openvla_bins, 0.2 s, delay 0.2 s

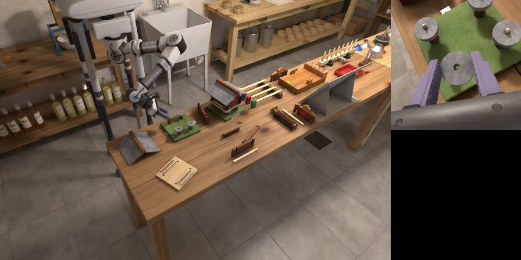R -163 -88 1459, 69 39 61, 25 66 -71, 39. Base. Camera 1873, 0 -72 -69

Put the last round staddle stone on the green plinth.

123 127 130 128 128 126 73 128 128 128
